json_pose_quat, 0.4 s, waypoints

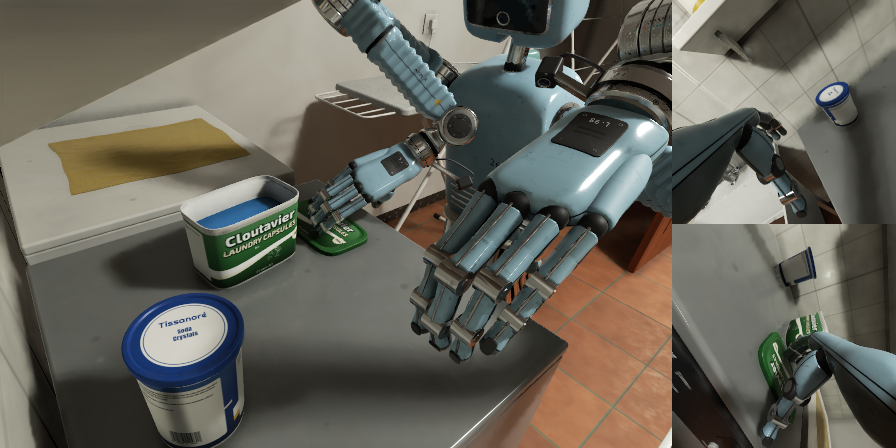R 447 -62 24, 1 -54 -84, 100 4 -2, 108, tips 16 17 124, 22 163 123, 7 161 125, -11 161 120, -28 157 101. L 629 321 213, 0 0 -100, -100 -1 0, 108, tips 16 -21 127, 24 -156 127, 6 -157 126, -11 -158 122, -28 -157 102. Camera 891 444 434, -53 -65 -54, -79 61 4
{"right": {"position": [0.447, -0.062, 0.024], "rotation": [0.196, 0.663, 0.695, -0.199], "gripper": 0.108, "thumb": [0.016, 0.017, 0.124], "index": [0.022, 0.163, 0.123], "middle": [0.007, 0.161, 0.125], "ring": [-0.011, 0.161, 0.120], "little": [-0.028, 0.157, 0.101]}, "left": {"position": [0.629, 0.321, 0.213], "rotation": [0.001, -0.709, 0.705, 0.000], "gripper": 0.108, "thumb": [0.016, -0.021, 0.127], "index": [0.024, -0.156, 0.127], "middle": [0.006, -0.157, 0.126], "ring": [-0.011, -0.158, 0.122], "little": [-0.028, -0.157, 0.102]}}

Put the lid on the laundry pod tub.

{"right": {"position": [0.443, -0.019, 0.022], "rotation": [0.190, 0.660, 0.698, -0.205], "index": [0.026, 0.159, 0.126], "ring": [-0.012, 0.161, 0.120], "little": [-0.028, 0.160, 0.099]}, "left": {"position": [0.630, 0.321, 0.212], "thumb": [0.016, -0.021, 0.126], "index": [0.024, -0.157, 0.127], "middle": [0.006, -0.157, 0.127], "little": [-0.028, -0.157, 0.101]}}
